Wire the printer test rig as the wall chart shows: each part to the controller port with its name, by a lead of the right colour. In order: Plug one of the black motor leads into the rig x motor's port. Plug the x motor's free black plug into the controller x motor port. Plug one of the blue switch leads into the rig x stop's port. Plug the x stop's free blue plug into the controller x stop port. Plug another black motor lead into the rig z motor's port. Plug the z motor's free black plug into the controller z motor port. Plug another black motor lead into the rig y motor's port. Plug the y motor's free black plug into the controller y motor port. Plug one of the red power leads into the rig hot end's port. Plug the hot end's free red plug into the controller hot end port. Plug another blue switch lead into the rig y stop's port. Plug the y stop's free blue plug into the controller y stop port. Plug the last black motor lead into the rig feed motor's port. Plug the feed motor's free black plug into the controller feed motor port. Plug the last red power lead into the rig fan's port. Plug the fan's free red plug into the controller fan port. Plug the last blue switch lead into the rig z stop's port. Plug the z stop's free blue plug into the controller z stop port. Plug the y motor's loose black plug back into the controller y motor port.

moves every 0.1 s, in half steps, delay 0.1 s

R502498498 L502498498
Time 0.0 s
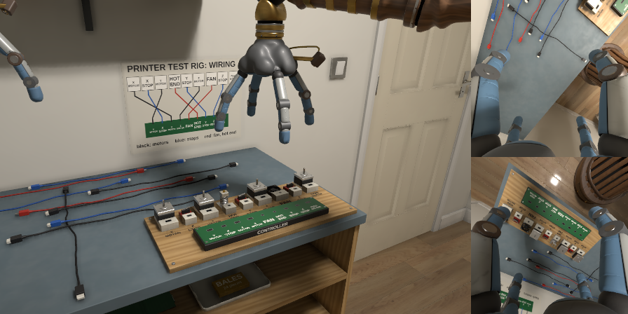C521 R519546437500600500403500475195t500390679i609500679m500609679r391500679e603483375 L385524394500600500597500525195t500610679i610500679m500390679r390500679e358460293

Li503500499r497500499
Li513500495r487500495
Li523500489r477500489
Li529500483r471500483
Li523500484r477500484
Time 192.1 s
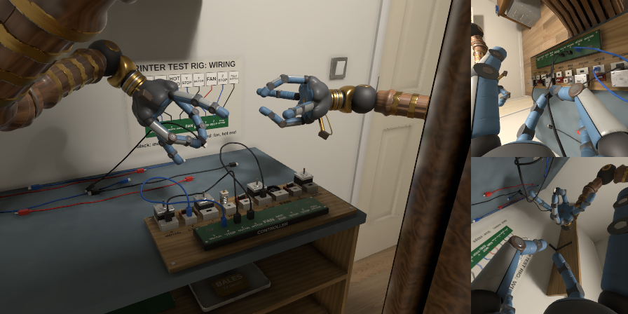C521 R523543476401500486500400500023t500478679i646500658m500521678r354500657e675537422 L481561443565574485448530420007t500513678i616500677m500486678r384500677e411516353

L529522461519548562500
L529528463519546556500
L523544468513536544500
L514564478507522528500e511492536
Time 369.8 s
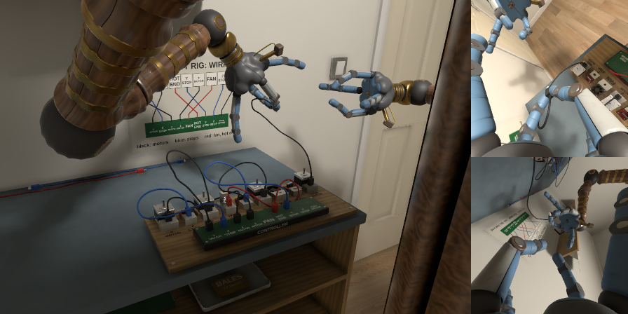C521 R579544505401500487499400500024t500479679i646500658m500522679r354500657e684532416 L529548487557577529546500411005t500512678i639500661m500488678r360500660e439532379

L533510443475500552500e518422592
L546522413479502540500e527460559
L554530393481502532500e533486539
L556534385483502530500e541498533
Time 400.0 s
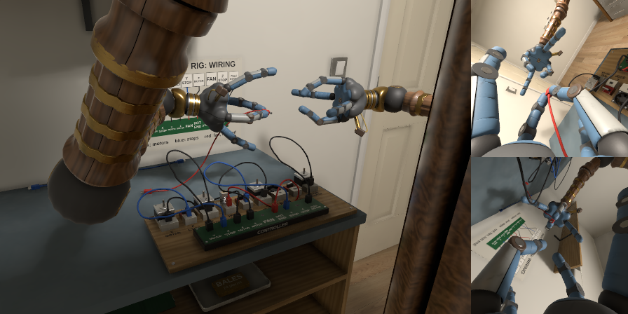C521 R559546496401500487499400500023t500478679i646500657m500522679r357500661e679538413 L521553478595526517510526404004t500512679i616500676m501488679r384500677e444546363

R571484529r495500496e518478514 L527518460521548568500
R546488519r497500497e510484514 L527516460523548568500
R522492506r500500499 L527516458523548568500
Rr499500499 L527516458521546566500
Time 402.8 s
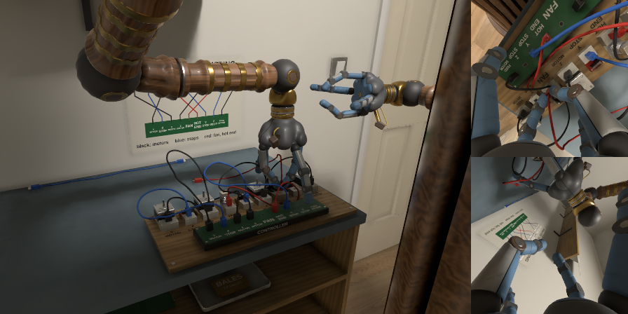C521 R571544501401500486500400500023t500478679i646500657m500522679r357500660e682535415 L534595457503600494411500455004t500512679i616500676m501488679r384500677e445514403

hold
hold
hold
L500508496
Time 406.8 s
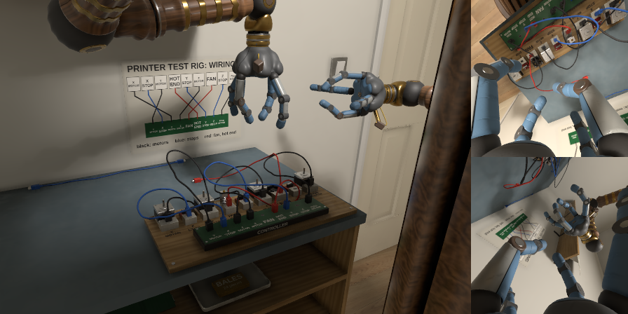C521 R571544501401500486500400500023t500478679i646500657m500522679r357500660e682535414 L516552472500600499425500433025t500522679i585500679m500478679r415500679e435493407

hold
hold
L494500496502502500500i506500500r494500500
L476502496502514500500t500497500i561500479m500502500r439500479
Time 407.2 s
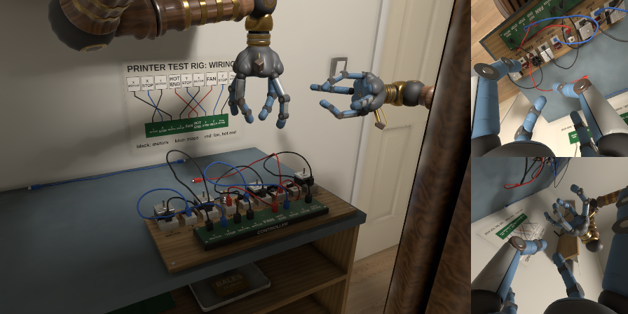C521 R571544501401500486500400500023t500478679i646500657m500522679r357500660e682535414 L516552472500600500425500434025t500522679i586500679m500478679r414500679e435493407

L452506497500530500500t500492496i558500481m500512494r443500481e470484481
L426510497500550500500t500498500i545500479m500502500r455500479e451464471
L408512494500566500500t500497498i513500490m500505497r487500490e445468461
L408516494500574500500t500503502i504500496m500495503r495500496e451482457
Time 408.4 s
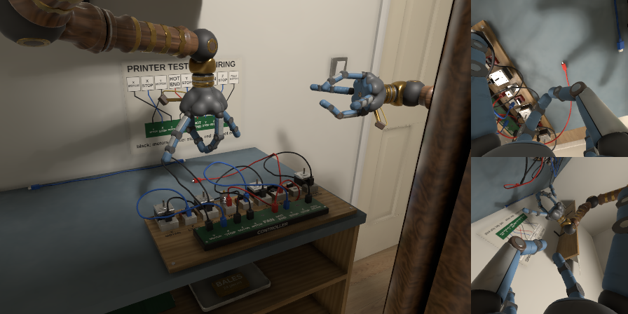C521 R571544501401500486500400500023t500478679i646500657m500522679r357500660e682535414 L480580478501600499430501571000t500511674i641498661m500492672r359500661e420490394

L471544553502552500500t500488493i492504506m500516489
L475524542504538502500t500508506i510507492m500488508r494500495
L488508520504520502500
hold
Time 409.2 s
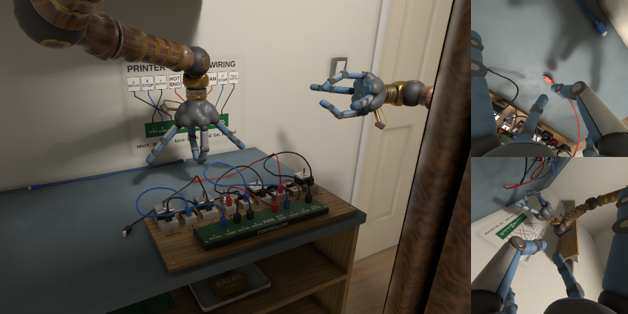C521 R571544501401500486500400500023t500478679i646500657m500522679r357500660e682535414 L475589488500600500458500591014t500517679i646500657m500483679r354500658e426491400

hold
hold
hold
hold
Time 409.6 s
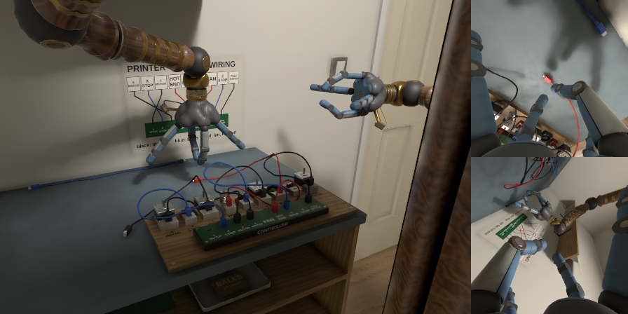C521 R571544501401500486500400500023t500478679i646500657m500522679r357500660e682535414 L475589489500600500458500591015t500517679i646500657m500483679r354500658e426491400

hold
hold
hold
hold
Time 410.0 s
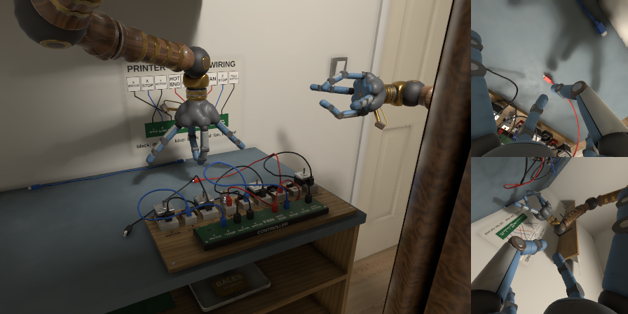C521 R571544501401500486500400500023t500478679i646500657m500522679r357500660e682535414 L475589488500600500458500591015t500517679i646500657m500483679r354500658e426491400

hold
hold
hold
hold
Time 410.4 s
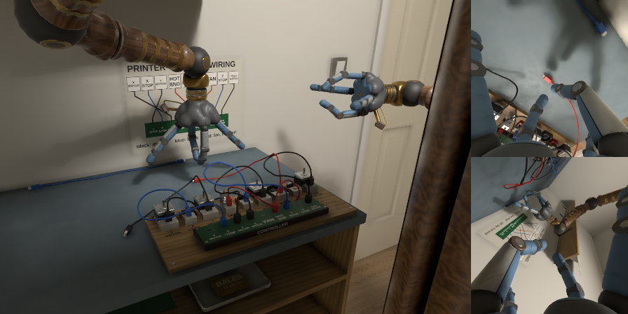C521 R571544501401500486500400500023t500478679i646500657m500522679r357500660e682535414 L475589488500600500458500591015t500517679i646500657m500483679r354500658e426491400

hold
hold
L500516496t500502500m500498500
L500534496500498500500t500503500m500496500
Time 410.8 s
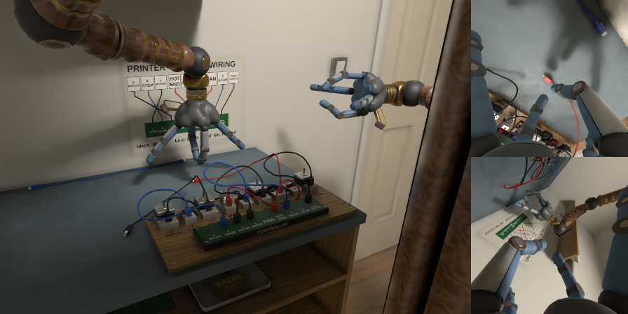C521 R571544501401500486500400500023t500478679i646500657m500522679r357500660e682535414 L475590489500600500458500591015t500517679i646500657m500483679r354500658e426491400

L500540496t500503500
L498536496500498500500
L498538496
L498536498e514516504
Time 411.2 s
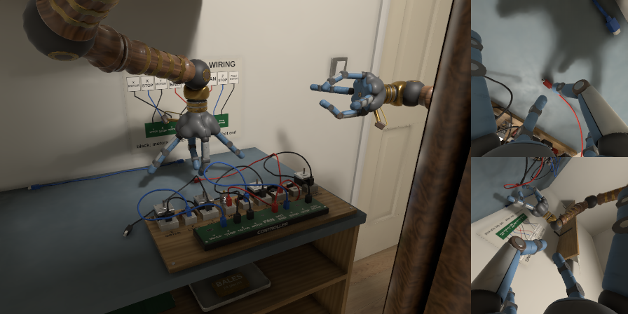C521 R571544501401500486500400500023t500478679i646500657m500522679r357500660e682535414 L475599488500600499457501590021t500521679i646500657m500479679r354500658e428496400

L500530496e512512504
L500520496
L500512498
L500506498
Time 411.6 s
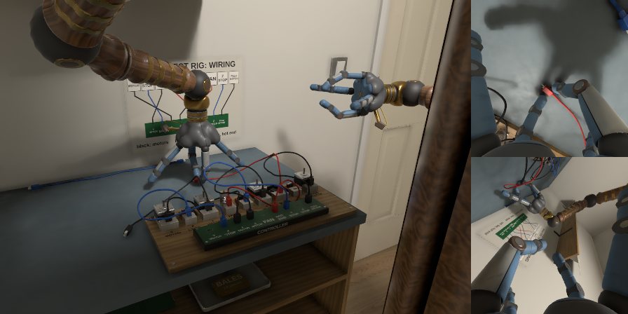C521 R571544501401500486500400500023t500478679i646500657m500522679r357500660e682535414 L475605488500600499457500590022t500521679i646500657m500479679r354500658e431499400

hold
hold
Lt500495500m499505500
L498502498
Lt500495500m500505500
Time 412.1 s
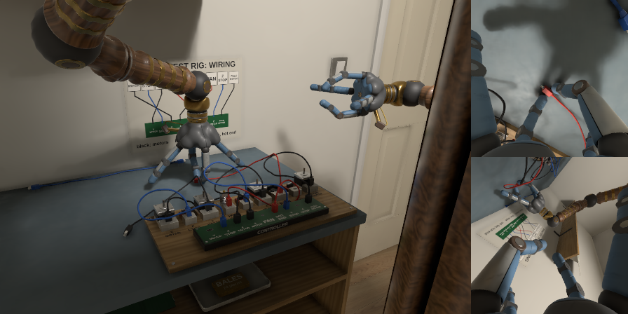C521 R571544501401500486500400500023t500478679i646500657m500522679r357500660e682535415 L475605488500600500457500590015t500517679i646500657m500483679r354500658e431499400

L500502496t500495500m500505500
Lt500495500m500505500
Lt500499500m500501500
Lt500497497i498500502m500506496r501500501
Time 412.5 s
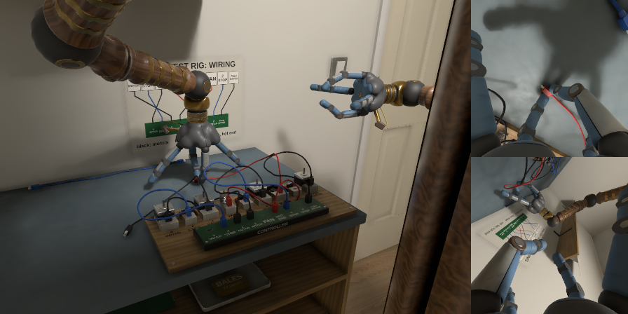C521 R571544501401500486500400500023t500478679i646500657m500522679r357500660e682535415 L475605488500600500457500590009t500514680i646500657m500485680r354500658e431499400

Lt500493495i494500505m500512493r505500504
Lt500490494i492500506m500515491r509500508
L500500496i492500506
Li492499506r508500506
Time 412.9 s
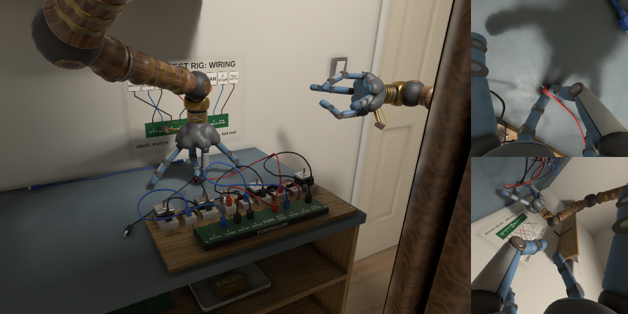C521 R571544501401500486500400500023t500478679i646500657m500522679r357500660e682535414 L475605488500600500457500590007t500513678i638501663m500487678r361500664e431499400

Li492499505r508500506
Li492500505r508500506
Li492500505r508500505
Li493500504r504500503
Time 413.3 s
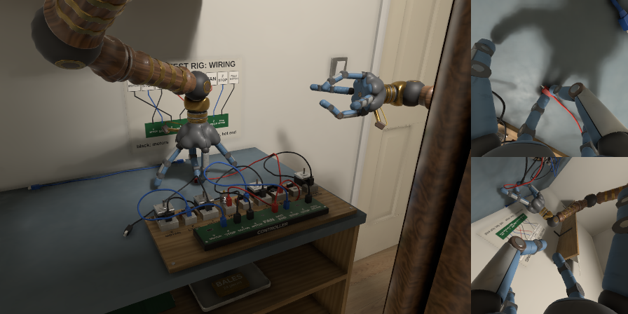C521 R571544501401500486500400500023t500478679i646500657m500522679r357500660e682535414 L475605488500600500457500590007t500513678i629500669m500487678r370500671e431499400

L498494496i493500504
L498484496i493500504r502500501
L502460494500494498500r500500499
L506432486500486498500i495500503
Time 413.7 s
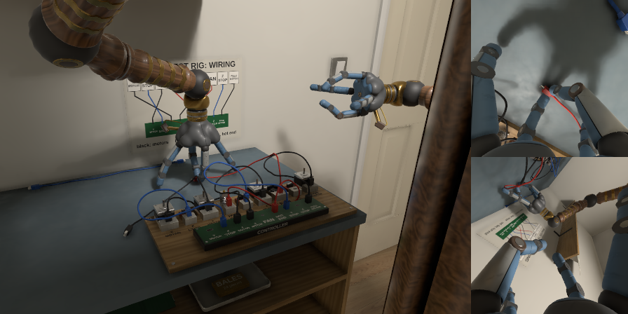C521 R571544501401500486500400500023t500478679i646500657m500522679r357500660e682535414 L475601488500600500455500590007t500513678i621500674m500487678r376500674e429498400

L515416466500472500500i494500503e468466485
L525412444500456500500e462466477
L531406437500448500500
L531398441498450500500
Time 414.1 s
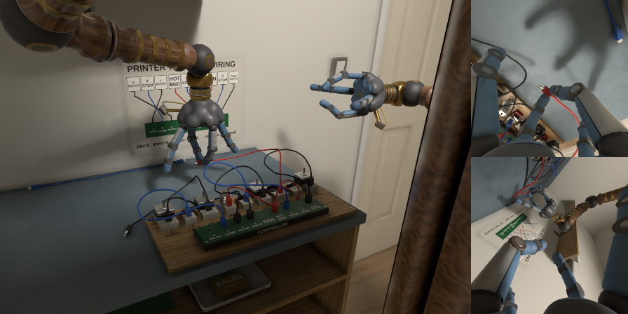C521 R571544501401500486500400500023t500478679i646500657m500522679r357500660e682535414 L480582478500600501431499572007t500513678i616500677m500487678r377500675e420490394

L529402457498444498500
L526414474498430498500e494480502
L522434488496422498500e506488512
L520458500496418498500e514500516
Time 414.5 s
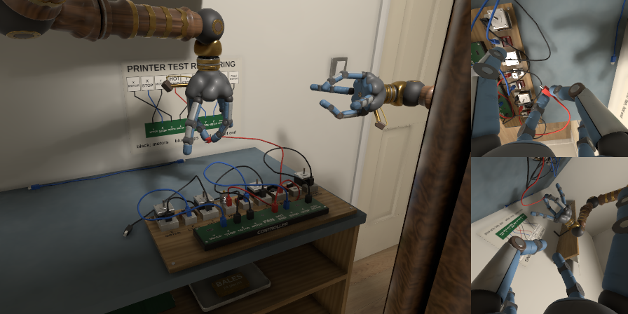C521 R571544501401500486500400500023t500478679i646500657m500522679r357500660e682535415 L485565472500600502407499537007t500513678i615500677m500487678r377500675e417487392

L520476504498416500500
L518480504498418500500
L516482502500418500500
L512486502500418500500e516516510
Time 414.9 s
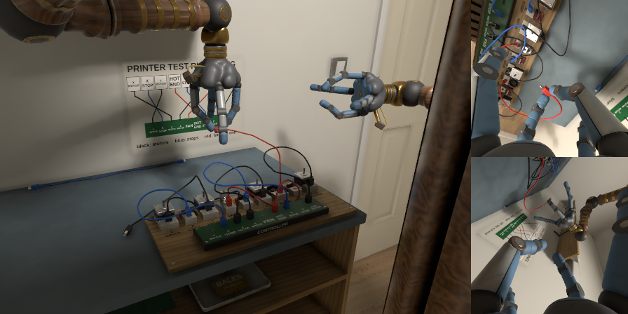C521 R571544501401500486500400500023t500478679i646500657m500522679r357500660e682535415 L490559473500600500404500473007t500513678i615500677m500487678r377500675e420489394

L510490502500418500500e514516508
L504496500500418500500e512520504
L504496498500418500500
L506490500500420500500
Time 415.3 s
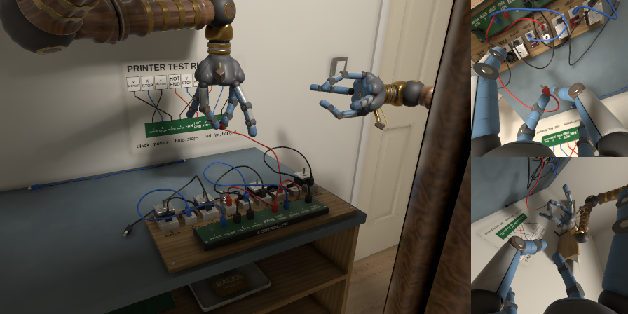C521 R571544501401500486500400500023t500478679i646500657m500522679r357500660e682535414 L492557474500600500445500416007t500513678i615500677m500487678r377500675e423494395

L516482504500420500500e522516514
L530470511500418500500e530510525
R486500490 L540462515500418500500e535506533
R464504479 L542460515500420500500e537502535
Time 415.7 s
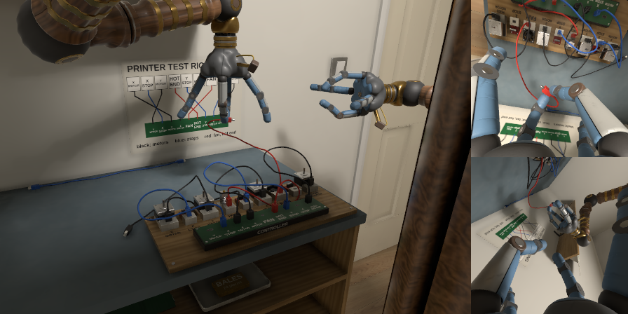C521 R571544501401500487500400500023t500478679i646500657m500522679r357500660e682535414 L496552476500600500498500400007t500513678i615500677m500487678r377500675e427497398

R439506465 L536464513502432500500e531490533
R415508450 L528472509502450500500e517472528
R401510444e472526493 L518480502500470500500e508470522
R397510446e470526501 Le504484510
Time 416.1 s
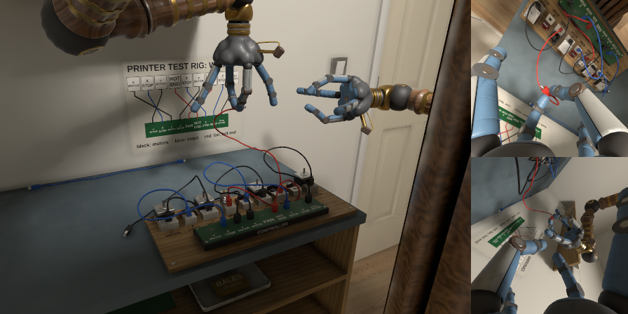C521 R555546493401500486500400500023t500478679i646500657m500522679r357500660e679538412 L504546479499600500543500410007t500513678i615500677m500487678r377500675e433494405

R395506456e466522513
R391502470e457520529
R400500480e457516535 L500498498
R420500485e463512531
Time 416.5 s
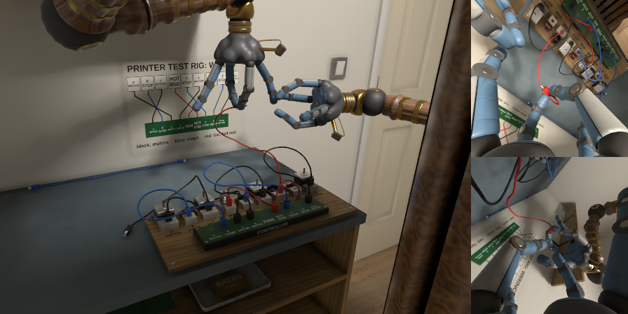C521 R532547485401500486500400500023t500478679i646500657m500522679r357500660e671544415 L504545479499600500545500411007t500513678i615500677m500487678r377500675e433492406

R430498487e465510529 L500498496500498500500
R424498487e461510531
R428498487e461508531
R448498489 L498498498
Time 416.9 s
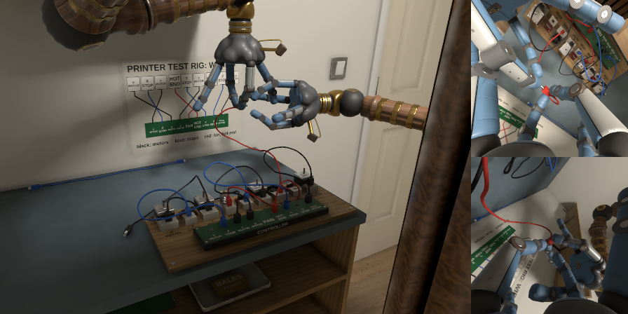C521 R515547482401500486500400500023t500478679i646500657m500522679r357500660e663546421 L505545479499600499546500411007t500513678i615500677m500487678r377500675e433492406

R470498493
R486498498
hold
R498498496
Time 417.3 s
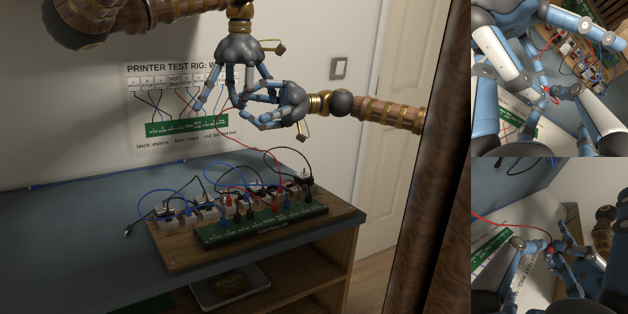C521 R509547482401500486500400500023t500478679i646500657m500522679r357500660e659547424 L504545480499600499546500411007t500513678i615500677m500487678r377500675e433492406

hold
hold
hold
R502500496t500505500m500495500r497500497
R504500496
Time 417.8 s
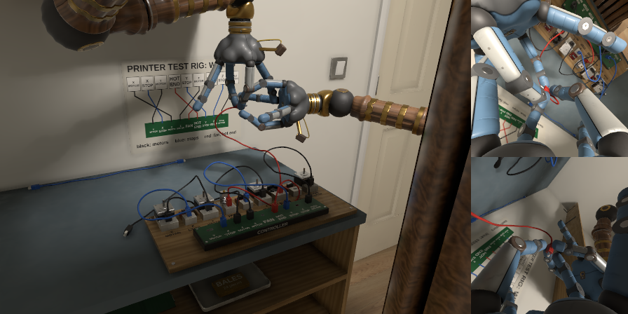C521 R509547481401500486500400500023t500478679i646500657m500522679r357500660e659547424 L504545480499600499546500411007t500513678i615500677m500487678r377500675e433492406

R502500496t500505500m500495500
Rt500505500m500495500
Rt500505500m500495500
Rt500505500m500494500
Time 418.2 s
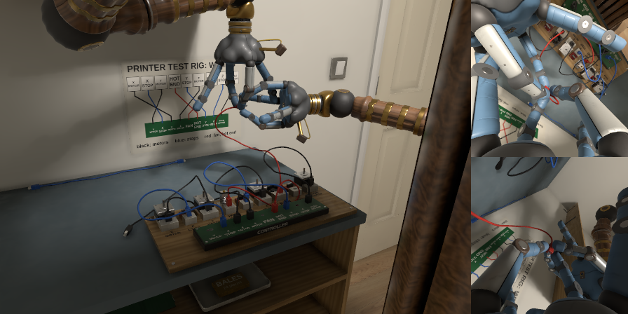C521 R510548481401500486500400500011t500485679i646500657m500516679r358500661e659547423 L505545480499600499546500411007t500513678i615500677m500487678r377500675e433492406

Rt500504497m500493496r497500497
Rt500513491i495500505m500480487r500500499
Rt500522485i492500506m500469477r503500503
Rt500524483i492500506m500466474r506500505 Lm498513493
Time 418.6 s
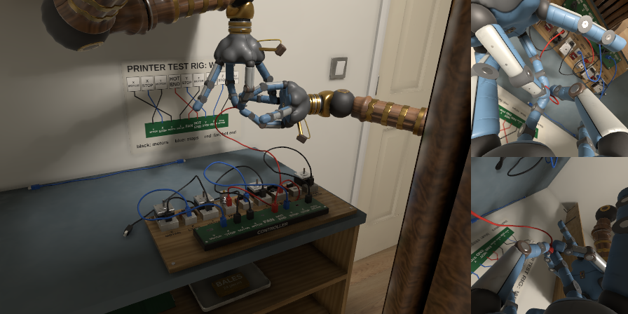C521 R510548481401500486500400500006t500487678i644500659m500513679r360500663e659547423 L505545480499600499546500411007t500513678i615500677m500487678r377500675e433492406

Rt500524484i492500506r506500505
Ri492500506r507500505
Rt500523485i492500505r506500504
Ri492500505r504500503
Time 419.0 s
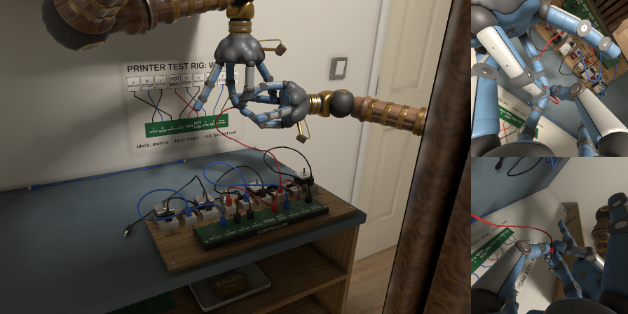C521 R510548481401500486500400500005t500488678i635500666m500513678r366500668e659547423 L505545480499600499546500411007t500513678i615500677m500487678r377500675e433492406

Ri492500505r505500503 L498498496502500498500t500493496m499510494r495500497
Ri492500505 L496498496506500492500t500498499m500503498r498500499
Ri491500505r502500501 L494500494510500482500t500501500m500499500r499500500
Ri492500504r503500501 L492502492517500464500t500501500m500499500r501500500
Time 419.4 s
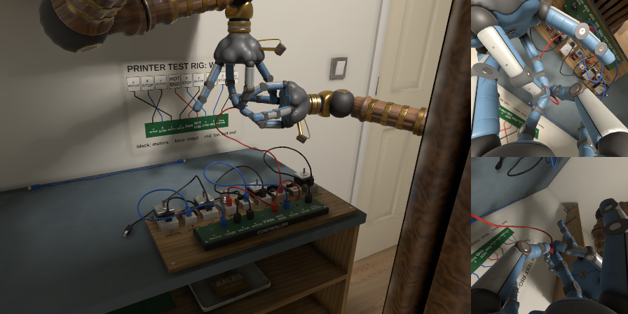C521 R510548481401500486500400500005t500488678i624500673m500513678r373500672e659547423 L505545480504600502545500411008t500514679i615500677m500486679r376500674e430495402

Ri494500503r504500502 L490504492523500450500t500502500m500498500e454584401
L488506492529500443500t500503500m500498500e462602381
Ri497500501r505500503 L488506490531500441500t500504500i506500497m500496500r495500497e482614372
L490506492531500441500i509500496r493500496e500610374
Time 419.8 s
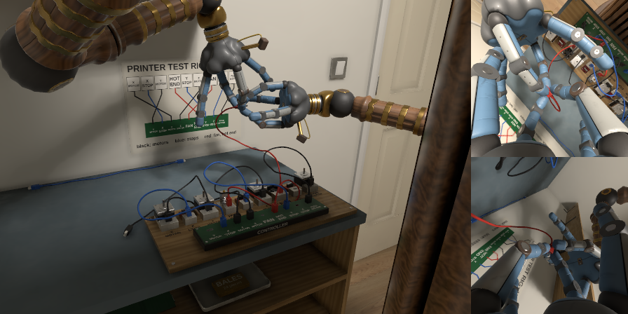C521 R509548481401501486499400500005t500488678i617500677m500513678r377500674e659547423 L504546479540590520545500411013t500517679i615500677m500484679r377500675e423517377

L492508494529500441500i515500492r488500492e522608382
L494510494529500441500t500501500i516500490r486500490e550612393
L496510496529500441500i516500489r487500490e574608407
L496512496529500443500i513500491r489500491e587598426
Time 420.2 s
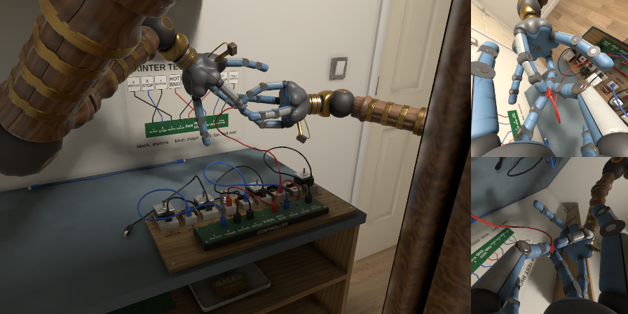C521 R510548481401500486499400500005t500488678i615500677m500513678r380500676e659547423 L503546479570563535545500411018t500519679i629500670m500481679r366500667e428534358

L496512496529500445500i509500494r493500494e595584446
L498510498525500452500i507500495e583562468
L500508498517500466500r498500498e558538485
L502506498508500480500i502500498e532520495
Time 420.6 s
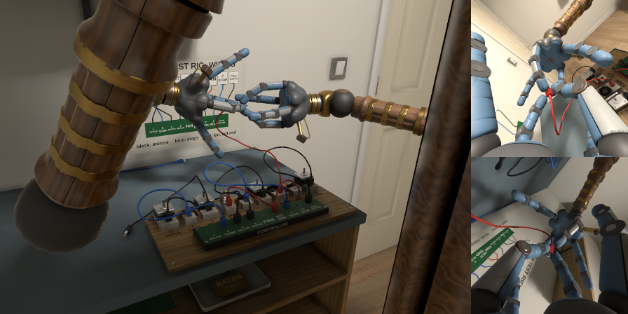C521 R510548481401500486500400500005t500488678i615500677m500513678r381500676e659547423 L503547479588519544545500411019t500519679i645500659m500481679r355500659e450554345

Lr499500499
L500500496500500498500
Li503500497
hold
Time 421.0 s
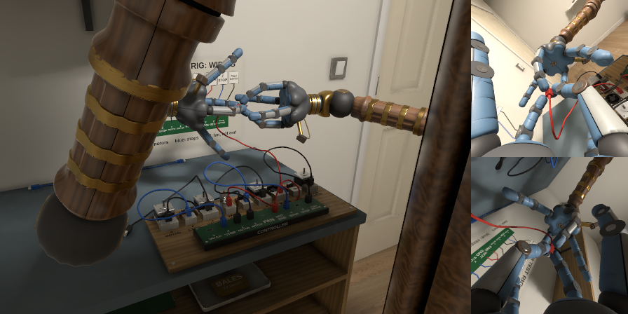C521 R510548481401500486500400500005t500488678i615500677m500513678r381500676e659547423 L503548479589512545545500411019t500519679i643500660m500481679r355500658e451555344

L500498498t500496500i503500497m500505500
hold
Lt500495500m500505500
Lt500495500m500506500
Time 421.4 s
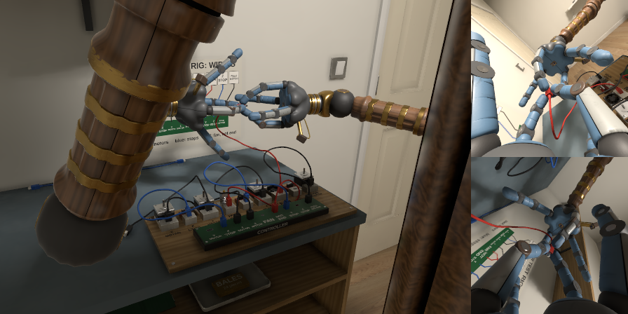C521 R510548481401500486500400500005t500488678i615500677m500513678r381500676e659547423 L503548479589512544545500411011t500515679i643500661m500485679r354500658e451555345

Lm500506500
Lt500495497i503500497m500509495r500500501
Lt500483488i500500499m500527480r505500505
Lt500471478i496500503m500541464r507500506
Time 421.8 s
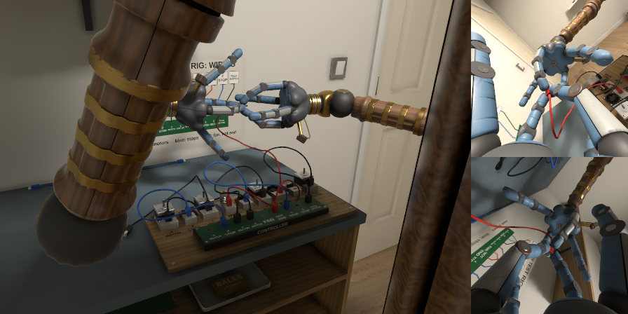C521 R510548481401500486500400500005t500488678i615500677m501513678r381500676e659547423 L503548479589512544545500411006t500513678i641500662m500487679r354500658e451555345

Lt500469475i494500505m500544460r509500508
Lt500469476i494500504r509500507
Lt500470477i496500503r508500506
Li496500503m499544461r508500506
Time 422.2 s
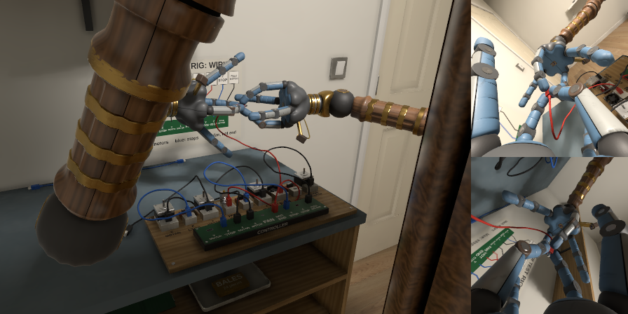C521 R509548481401500486500400500005t500488678i615500677m501513678r381500676e659547423 L503548479589512544545500411004t500512677i633500669m501488678r366500667e451555345

Li494500504r507500504
Li507500494r493500494
Li507500495r493500495
Li507500494r493500494
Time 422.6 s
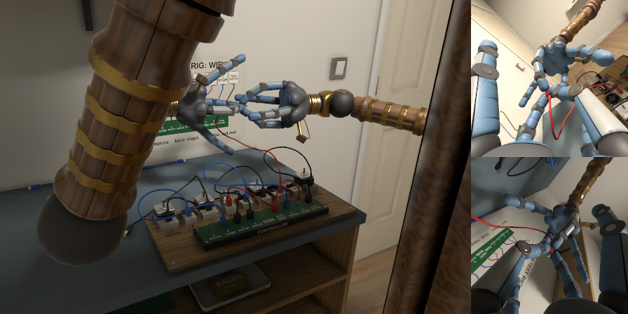C521 R509548481401500486500400500005t500488678i615500677m501513678r381500676e659547423 L503548479589512545545500411004t500512677i632500669m500488678r367500668e451555345

Li506500494r494500494
Li506500494r494500494
Li506500494r496500495
Li501500498r499500498
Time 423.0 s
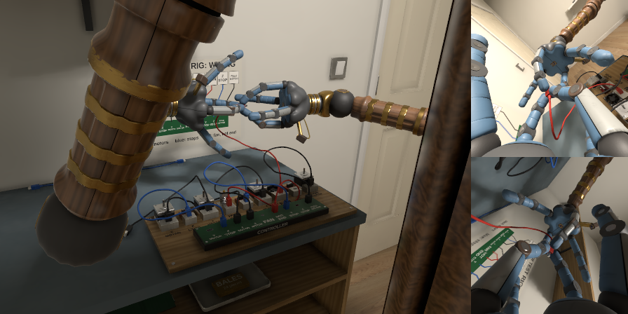C521 R509548481401500486500400500005t500488678i615500677m501513678r381500676e659547423 L503548479589512545545500411004t500512677i641500660m500488678r359500660e451555345

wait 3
Rt500512493m499482489
Rt500501500m500499500
Rt500499500m500501500
Rt500499499m500501499
Rt500498499m500501499
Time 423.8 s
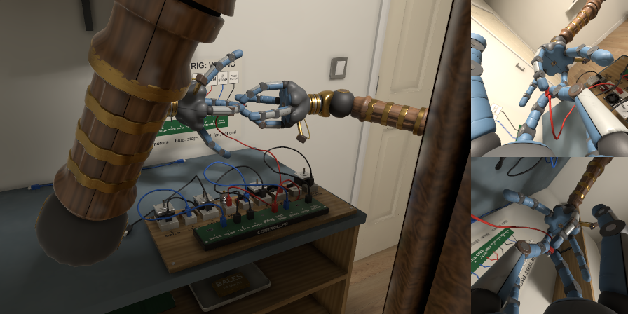C521 R510548481401500486500400500010t500486679i615500677m501515679r381500676e659547423 L503548479589512545545500411004t500512677i640500660m500488678r360500661e451555345

Rt500498499m500502499
Rt500493500i513500494m500506500r489500494
Ri517500491m499506500r482500488
Ri517500490r482500488
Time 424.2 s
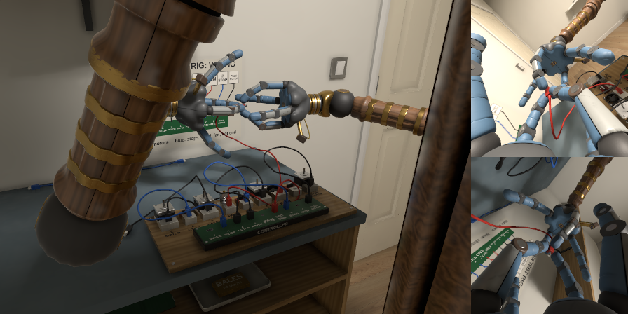C521 R510548481401500486500400500020t500480678i625500673m501520678r372500671e659547423 L503548479589512544545500411004t500512677i640500660m500488678r360500661e451555345

Rt500498501i516500489r486500489
R504498496i514500490r490500492
R514498498i511500492r493500494
R536498503i506500495
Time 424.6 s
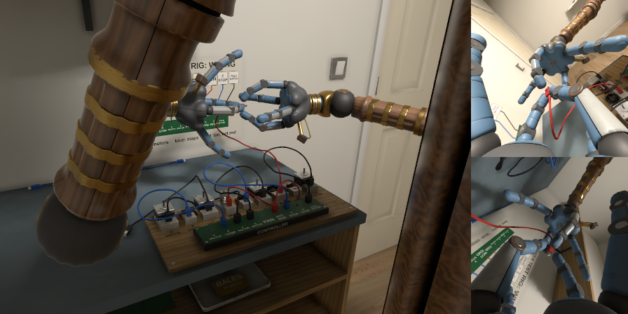C521 R511548481401500487500400500024t500478679i643500660m500522679r357500660e660547423 L503548479589512544545500411004t500512677i640500660m500488678r360500661e451555345

R566498507e532490481
R594498510i501500499e547484473 L502496496498502508500
R616498514i504500497r499500499e551480465 L504496494496506524500
R620494522e547478471 L504494492491508542500e439456531
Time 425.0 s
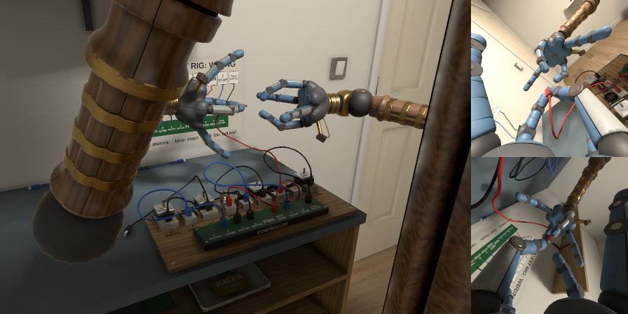C521 R527548484401501487499400500024t500478679i643500660m500522679r355500658e667545418 L504548478589517543544501410004t500512677i640500660m500488678r360500661e450555345

R608488528i502500498e538478487 L502492490487512556500e421436549
R595484532e530478499 L506492486485514564500e409416562
R575482531e522480506 L513494466485516568500
R556484525e514484510 L523500440485516570500
